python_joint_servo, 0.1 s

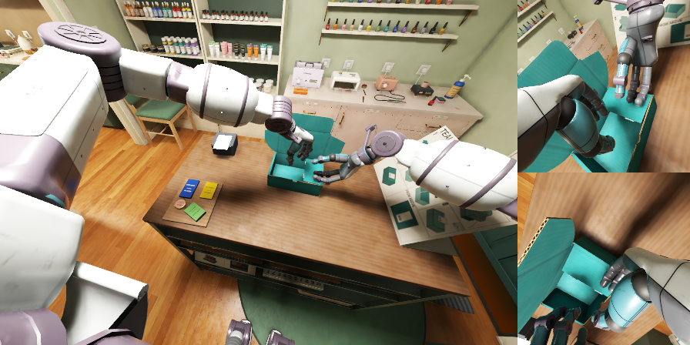R joints 76 53 -81 102 100 -59 132, 639 -94 139, 2 95 -32, -1 -32 -95, 50, tips 21 23 153, 30 93 155, 6 94 155. L joints 107 35 -114 107 66 -42 45, 654 -5 158, -4 3 -100, -76 65 5, 42, tips 21 -26 153, 30 -89 154, 6 -89 154. Torso joints 562. Base. Head 14 49. Camera 111 21 660, 64 16 -75, 25 -97 0
right.servo_j([1.321, 0.929, -1.418, 1.785, 1.744, -1.024, 2.298])
right.gripper.move(0.050)
right.move_thumb(0.021, 0.023, 0.153)
right.move_index(0.030, 0.093, 0.155)
right.move_middle(0.006, 0.094, 0.155)
left.servo_j([1.861, 0.608, -1.994, 1.869, 1.149, -0.727, 0.787])
left.gripper.move(0.042)
left.move_thumb(0.021, -0.026, 0.153)
left.move_index(0.030, -0.089, 0.154)
left.move_middle(0.006, -0.089, 0.154)
torso.move(0.562)
base.move(0.000, 0.000, 0.000)
head.move(0.251, 0.848)

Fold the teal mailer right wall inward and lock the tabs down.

right.servo_j([1.310, 0.929, -1.417, 1.780, 1.748, -1.011, 2.284])
right.gripper.move(0.055)
right.move_thumb(0.022, 0.023, 0.153)
right.move_middle(0.006, 0.103, 0.156)
left.servo_j([1.879, 0.583, -2.020, 1.773, 1.412, -0.572, 0.338])
head.move(0.249, 0.846)
